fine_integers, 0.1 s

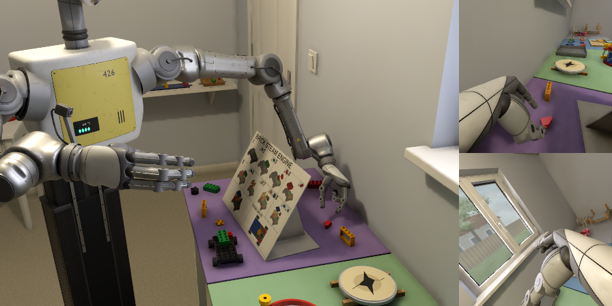R 636 -119 555, 22 94 -25, 97 -18 17, 104, tips 9 -10 133, 25 112 135, 7 113 135, -11 113 131. L 442 643 64, 9 -50 -86, -98 -18 1, 23, tips 14 -23 134, 16 -78 136, 7 -47 81, -11 -44 72. Base. Camera 1247 -519 879, -69 60 -40, 67 74 -4
63629,-11887,55464,-14978,-14200,-13301,10370,876,-995,13308,2490,11223,13492,653,11267,13535,-1139,11307,13135,44152,64341,6440,21047,-17501,5738,2299,1410,-2321,13378,1647,-7819,13556,675,-4662,8061,-1060,-4389,7170,0,0,0

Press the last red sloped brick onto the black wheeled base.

63570,-11903,55489,-14956,-14197,-13324,10370,877,-993,13308,2491,11222,13493,654,11266,13535,-1140,11305,13136,44497,64395,5781,21143,-17510,5720,2293,1398,-2346,13375,1614,-7811,13556,671,-4662,8070,-1058,-4388,7180,2,-2,1
